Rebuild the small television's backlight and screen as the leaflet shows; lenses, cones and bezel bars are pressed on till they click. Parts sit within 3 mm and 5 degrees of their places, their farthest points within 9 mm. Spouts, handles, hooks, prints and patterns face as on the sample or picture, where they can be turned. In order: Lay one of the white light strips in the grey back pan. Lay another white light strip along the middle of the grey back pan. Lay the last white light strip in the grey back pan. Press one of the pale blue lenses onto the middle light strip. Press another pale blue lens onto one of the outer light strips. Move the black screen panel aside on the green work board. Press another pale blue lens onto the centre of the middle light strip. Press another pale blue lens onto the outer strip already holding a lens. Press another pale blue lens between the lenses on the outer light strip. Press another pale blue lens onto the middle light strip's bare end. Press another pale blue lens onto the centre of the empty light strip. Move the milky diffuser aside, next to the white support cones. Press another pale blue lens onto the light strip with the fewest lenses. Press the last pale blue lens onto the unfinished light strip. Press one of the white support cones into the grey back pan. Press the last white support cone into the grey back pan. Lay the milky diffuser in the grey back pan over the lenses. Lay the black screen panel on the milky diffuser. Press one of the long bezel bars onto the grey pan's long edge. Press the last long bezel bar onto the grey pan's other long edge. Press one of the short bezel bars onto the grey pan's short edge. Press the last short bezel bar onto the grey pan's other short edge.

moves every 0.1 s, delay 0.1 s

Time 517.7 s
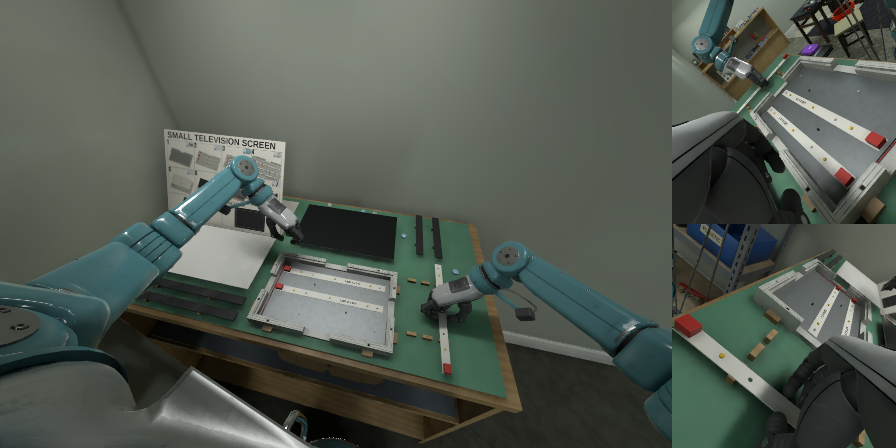C544 R565646321504599485402506518009t518530607i518564608m506544574e595573262 L466627368505600498408505539011t518472606i518434608m506457574e418580316 E525544

Ri501495500
Rt500498499i500500499
Rt500501498i500497498m500500499
R500501500m500500497
R500496500t500503499
R500487500t500504499i500496499m500500497
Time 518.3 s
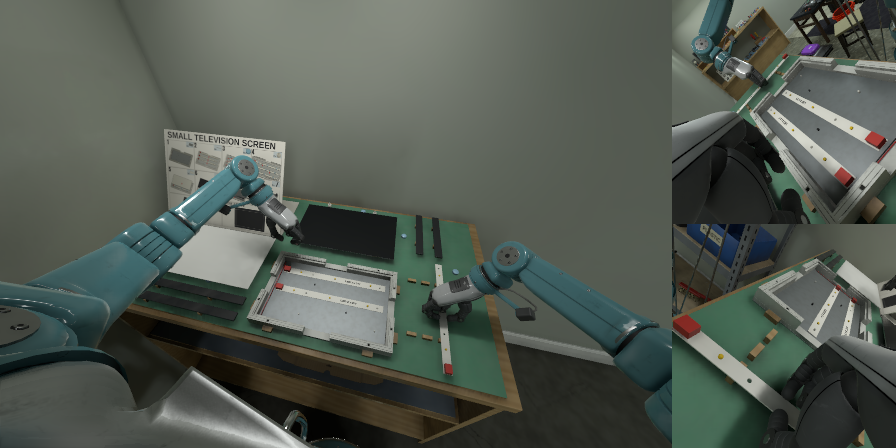C544 R565645321504599485402506518005t518532606i518560607m507544572e596572262 L466627368505600498408505539011t518472606i518434608m506457574e418580316 E525544

R495480500500503500500i501495499m500500497
R485476500500508500500t501505498m500500497e516488494
R471481501501517500500t501507497i501494498m500500497e516490492
R457491501501526500500t501508496i501493497m500500497e512495492
R449498500501530501500m500500497e507498495
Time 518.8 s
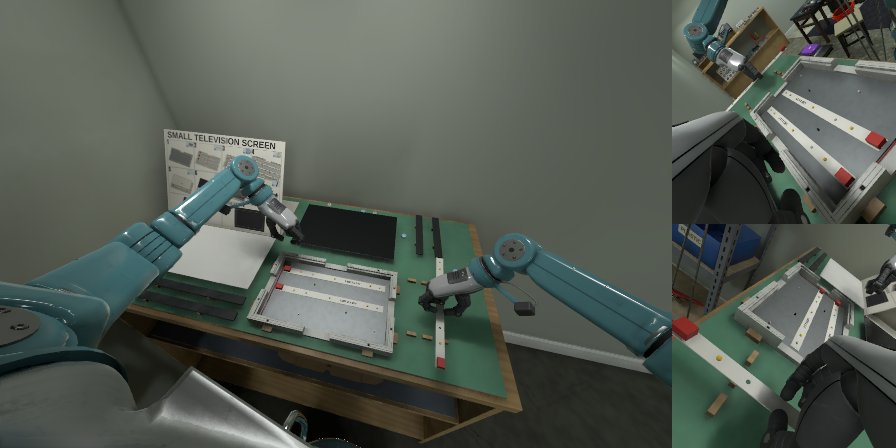C544 R557636321502599486406507535005t518532607i518560608m507544568e602568258 L466627368505600498408505539011t518472606i518434608m506457574e418580316 E525544

R447500500502530502500
R447500500502530502500m500500497e493507503
R446500500501530502500e484522501
R446500500501531502500e475531501
R446500501502533501500
